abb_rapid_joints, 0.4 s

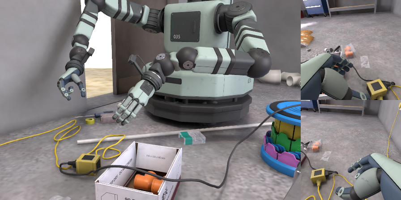R joints 112 26 19 90 -18 8 2, 615 -127 185, 8 70 -71, 99 -15 -3, 24, tips 12 14 104, 13 65 106, 5 36 62, -8 34 55. L joints 52 32 121 93 30 56 -36, 631 90 173, 40 -54 -74, -80 -60 1, 65, tips 12 0 104, 17 -78 106, 3 -78 105, -11 -78 102. Torso joints 19. Camera 1105 563 382, -77 -59 -25, -61 79 1
T_ROB_R: MoveAbsJ [111.7,26.3,19.2,89.6,-17.9,8.2,1.8], vmax, fine, tool0;
T_ROB_R: g_MoveTo 24.5;
T_ROB_R: Set_thumb [12.4,13.7,104.4];
T_ROB_R: Set_index [12.8,65.0,105.6];
T_ROB_R: Set_middle [5.2,36.5,62.1];
T_ROB_R: Set_ring [-8.5,34.2,55.0];
T_ROB_L: MoveAbsJ [51.6,32.4,121.1,93.3,30.2,56.5,-35.8], vmax, fine, tool0;
T_ROB_L: g_MoveTo 64.8;
T_ROB_L: Set_thumb [12.4,-0.5,104.5];
T_ROB_L: Set_index [17.4,-77.9,105.5];
T_ROB_L: Set_middle [3.2,-77.8,105.2];
T_ROB_L: Set_ring [-10.8,-78.1,102.3];
Set_torso [19.1];

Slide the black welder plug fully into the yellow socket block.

T_ROB_R: g_MoveTo 24.8;
T_ROB_R: Set_thumb [11.9,13.7,104.3];
T_ROB_R: Set_middle [5.2,36.9,61.8];
T_ROB_R: Set_ring [-8.5,34.2,55.1];
T_ROB_L: MoveAbsJ [50.0,35.0,123.4,98.7,32.1,58.5,-32.0], vmax, fine, tool0;
T_ROB_L: g_MoveTo 64.7;
T_ROB_L: Set_thumb [12.5,-0.6,104.6];
T_ROB_L: Set_index [17.3,-78.6,105.2];
T_ROB_L: Set_middle [3.4,-78.4,104.7];
T_ROB_L: Set_ring [-10.8,-78.3,102.2];
